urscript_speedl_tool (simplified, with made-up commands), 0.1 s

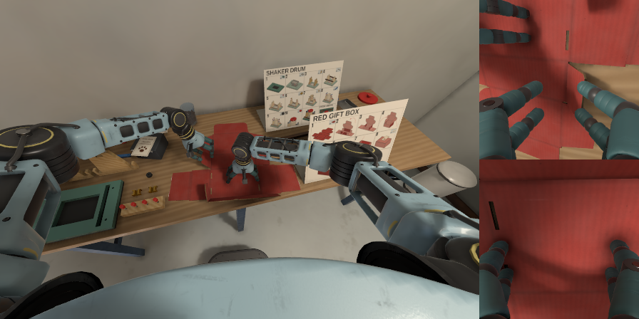R 13 636 336, 0 100 0, -100 0 -8, 112, tips 19 -65 131, 19 66 131, -19 66 131, -19 -66 131. L -148 568 412, 31 95 3, -94 31 -9, 38, tips 19 28 131, 19 -26 130, -19 -26 131, -19 28 131. Base. Head -5 56. Camera 651, 0 83 56, 100 0 0

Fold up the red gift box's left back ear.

right: speedl(in_tool([0.000, 0.000, 0.000, 0.00, 0.00, 0.00]), a=5)
right: rq_move(26)
right: set_thumb([0.000, 0.000, 0.000])
right: set_index([0.000, 0.000, 0.000])
right: set_middle([0.000, 0.000, 0.000])
right: set_ring([0.000, -0.012, 0.008])
left: speedl(in_tool([0.005, 0.017, -0.008, 0.05, 0.01, 0.00]), a=5)
left: rq_move(169)
left: set_thumb([0.000, 0.000, 0.000])
left: set_index([0.000, -0.015, 0.000])
left: set_middle([0.000, 0.000, 0.000])
left: set_ring([0.000, 0.000, 0.000])
set_base([0.000, 0.000, 0.00])
set_head([0.00, 0.00])
